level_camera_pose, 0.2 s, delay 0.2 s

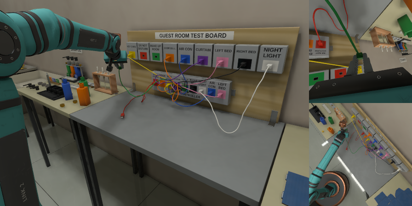R -203 217 1053, 1 64 77, -100 0 2, 16. Camera 446, -2 39 92, 100 5 0
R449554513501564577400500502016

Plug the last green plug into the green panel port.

R471545508529564571408500538000
